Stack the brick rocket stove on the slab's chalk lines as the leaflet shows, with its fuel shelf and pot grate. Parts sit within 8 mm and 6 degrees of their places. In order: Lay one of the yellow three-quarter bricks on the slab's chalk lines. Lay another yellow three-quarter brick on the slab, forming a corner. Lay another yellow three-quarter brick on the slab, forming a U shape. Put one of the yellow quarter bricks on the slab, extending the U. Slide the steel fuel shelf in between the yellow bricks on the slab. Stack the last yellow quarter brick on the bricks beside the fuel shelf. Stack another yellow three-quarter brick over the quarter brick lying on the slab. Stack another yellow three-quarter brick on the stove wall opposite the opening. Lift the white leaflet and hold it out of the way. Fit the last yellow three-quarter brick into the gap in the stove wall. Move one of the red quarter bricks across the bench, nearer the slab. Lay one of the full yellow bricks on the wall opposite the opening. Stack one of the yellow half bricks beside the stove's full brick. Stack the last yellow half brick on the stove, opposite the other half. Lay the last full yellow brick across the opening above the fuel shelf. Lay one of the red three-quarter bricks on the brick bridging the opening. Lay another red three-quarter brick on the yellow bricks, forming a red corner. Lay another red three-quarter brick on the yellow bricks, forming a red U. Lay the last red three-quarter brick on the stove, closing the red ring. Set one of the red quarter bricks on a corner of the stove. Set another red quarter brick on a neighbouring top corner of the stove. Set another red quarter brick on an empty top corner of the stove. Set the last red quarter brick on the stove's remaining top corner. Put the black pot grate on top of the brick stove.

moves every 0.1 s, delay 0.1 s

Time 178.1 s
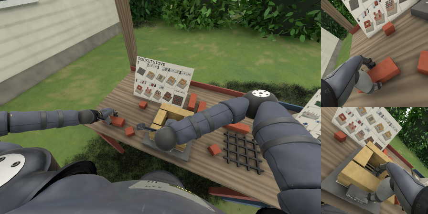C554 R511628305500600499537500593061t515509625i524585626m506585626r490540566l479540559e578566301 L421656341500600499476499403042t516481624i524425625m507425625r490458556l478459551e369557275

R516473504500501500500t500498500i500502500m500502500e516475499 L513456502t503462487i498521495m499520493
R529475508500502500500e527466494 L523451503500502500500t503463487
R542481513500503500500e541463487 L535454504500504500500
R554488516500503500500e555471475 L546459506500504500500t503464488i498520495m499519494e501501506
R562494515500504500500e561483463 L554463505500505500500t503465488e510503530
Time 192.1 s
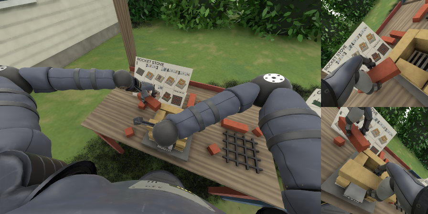C554 R510618305501600499536500593042t515518624i524575626m506575626r490542556l478542551e576553303 L484614349499600500434499425042t514482624i524425625m506425625r490457556l478459551e392550309

Rt502531491i498483496r500501500
Rm500483495
Rt503533491
Rt503535489i499481495m500482494
Rt503537488m499481493
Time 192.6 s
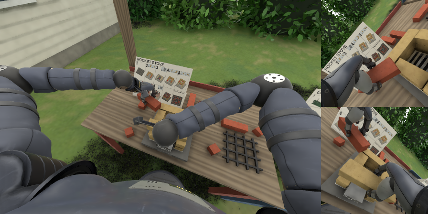C554 R510618305501600499536500593042t515518624i523574626m506575626r490543556l478542550e576553303 L484615349499600500434499425042t514482624i524425625m506425625r490457556l478459551e392550309

Ri498481495
hold
hold
R499498498
Rt503538487i498480495m500481493
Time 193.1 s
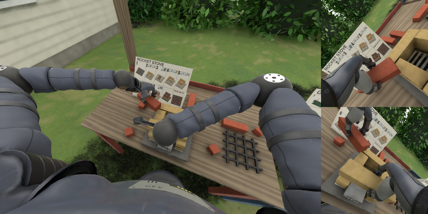C554 R510618305501600499536500593042t515518624i523574626m506574625r490543556l478542550e576553303 L484615349499600500434499425042t514482624i524425625m506425625r490457556l478459551e392550309

hold
hold
R502498498
R503499497
R504500497
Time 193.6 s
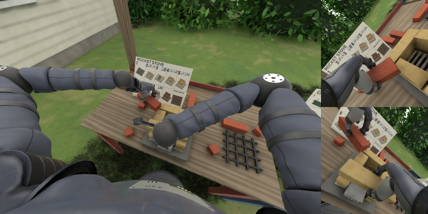C554 R510618305501600499536500593042t515518624i523574626m506574625r490543556l478542550e576553303 L484615349499600500434499425042t514482624i524425625m506425625r490457556l478459551e392550309

R502501498
R501503499
R500503499
R500503499e499500500 Lt504463487i499519495
R500503499e499500500
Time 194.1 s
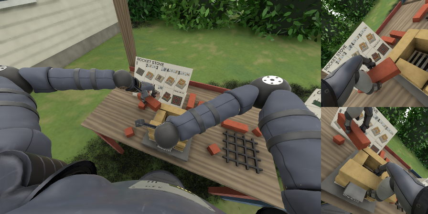C554 R511621304501600499536500593042t515518624i523574626m506574625r490543556l478542550e577555303 L484615349499600500434499425042t514482624i524425625m506425625r490457556l478459551e392550309

R500503499e499501500
R500503498e499502500
R500502499e500502500
R500503499e500502500 Lt504464488
R500503499e500502500
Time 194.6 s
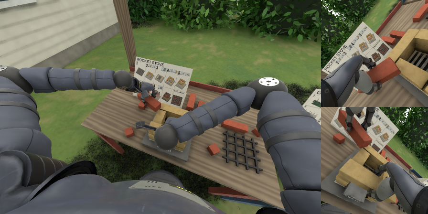C554 R511624304501600499536500593042t515518624i523574626m506574625r490543556l478542550e576556303 L484615349499600500434499425042t515482624i525425625m506425625r490457556l478459551e392550309

R500502499e500501500
R500503499e500501500
R500503499
R500503499
R500503499
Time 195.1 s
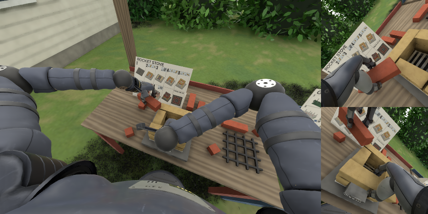C554 R511627304501600499536500593042t515518624i523574626m506574625r490543556l478542550e576557303 L484615349499600500434499425042t515482624i525425625m506425625r490457556l478459551e392550309

R500503499
R500503499
R500503499
R501503499
R500503499
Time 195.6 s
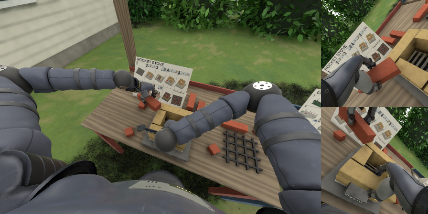C554 R511630304501600499536500593042t515518624i523574626m506574625r490543556l478542550e575559303 L484615349499600500434499425042t515482624i525425625m506425625r490457556l478459551e392550309

R500503499
R500503499
R500497499
hold
hold
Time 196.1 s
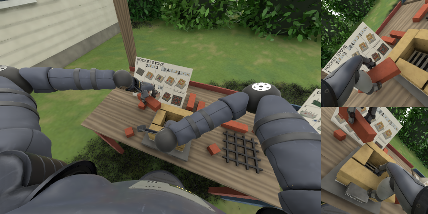C554 R511631304501600499536500593042t515518624i524574626m506575625r490543556l478542550e575560303 L484615349499600500434499425042t515482624i525425625m506425625r490457556l478459551e392550309

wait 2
Lt505463488i497518496
R500500499t501520496i499490498m500490497
Rt499500500i500499500m500499500
Rt500498500i500502500m500501500
Rt500498500i500503500m500503500
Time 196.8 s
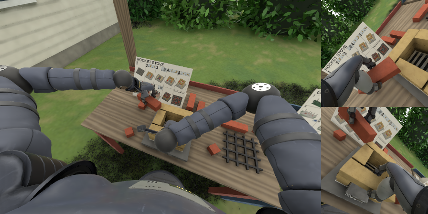C554 R511631304501600500536500593043t515517624i524575626m506575626r490543556l478542550e575561303 L484615349499600500434499425042t517482624i524425626m506425625r490457556l478459551e392550309

Rt500497500i500504500m500504500
Rt500493500i500507500m500507500r500499502l500499501
Rt500491500i500508500m500509500r500498504l501498505
Rt500495500i500505500m500505500r500499503l500499504
Rr500499506l501498504 Lt502463488
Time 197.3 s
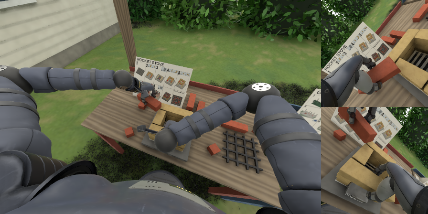C554 R511631304501600500536500593058t515510625i524583626m506583626r490542558l478541552e575561303 L484615349499600500434499425042t517482624i524425626m506425625r490457556l478459551e392550309

Rt500501500l500499504
Rr500499505l501499504
Rr500499503l500500503
Rr500500502
Rr500500501
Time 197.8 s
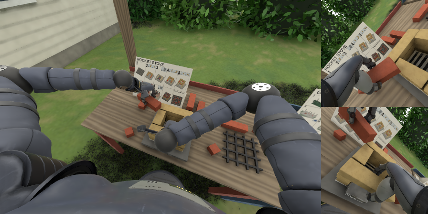C554 R511631304501600500536500593062t515508625i524585626m506585626r490540565l478539559e575561303 L484615349499600500434499425042t516482624i524425626m506425625r490457556l478459551e392550309

Rl501500501
R501496499
R501489499
R502482500
R506476502
R515474505500501500500t500498500i500503500m500502500
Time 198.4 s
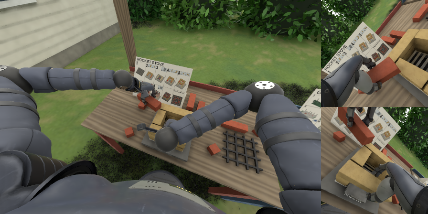C554 R511628304501600500536500593062t515508625i524585626m506585626r490540566l479539560e576558303 L484615349499600500434499425042t516482624i524425626m506425625r490457556l478459551e392550309

R527475509500502500500e532476492
R541480512500503500500 Lt501464488
R554488515500503500500
R562494515500504500500e561485464 L503496497
R565499513500504500500 L508495492
